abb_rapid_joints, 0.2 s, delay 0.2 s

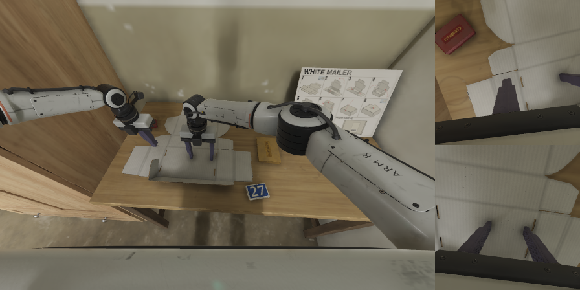R joints 77 -11 -102 45 -89 76 -119, 495 72 15, -6 1 -100, -7 -100 0, 80. L joints 92 46 -115 81 99 -59 23, 541 284 51, 9 -12 -99, -16 -98 11, 0. Torso joints 398. Base. Head 0 53. Camera 141 0 559, 61 0 -79, 0 -100 0
T_ROB_R: MoveAbsJ [77.4,-11.0,-102.1,45.2,-88.7,76.3,-119.1], vmax, fine, tool0;
T_ROB_R: g_MoveTo 80.2;
T_ROB_L: MoveAbsJ [91.6,46.2,-114.7,80.9,98.8,-58.7,23.1], vmax, fine, tool0;
T_ROB_L: g_MoveTo 0.0;
Set_torso [397.9];
Set_base [0.0,0.0,0.0];
Set_head [0.1,52.7];

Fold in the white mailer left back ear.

T_ROB_R: MoveAbsJ [75.3,-11.8,-102.5,42.3,-88.4,75.7,-121.7], vmax, fine, tool0;
T_ROB_R: g_MoveTo 80.4;
T_ROB_L: MoveAbsJ [85.2,37.1,-113.4,59.2,99.0,-59.8,17.8], vmax, fine, tool0;
Set_torso [396.7];
Set_base [-0.1,0.0,0.0];
